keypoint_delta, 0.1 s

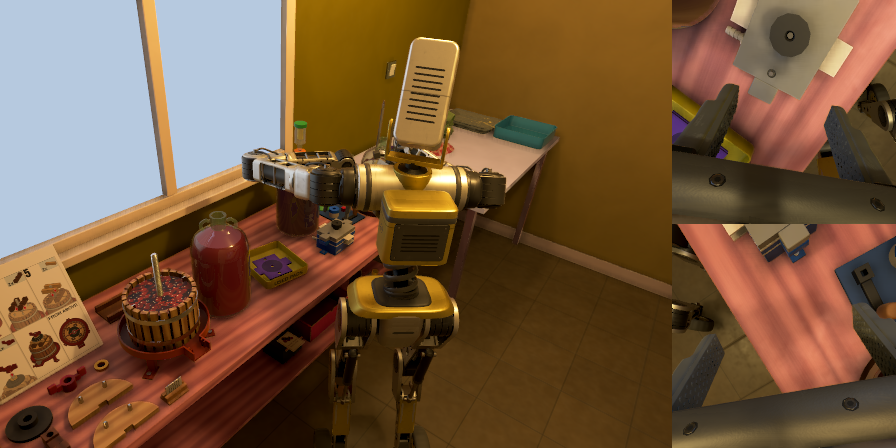R 215 819 1605, -37 90 -24, -55 0 83, 103. L 56 827 1458, -6 99 12, 92 10 -37, 70. Base. Camera 999, 3 52 86, 100 -7 0

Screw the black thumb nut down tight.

done
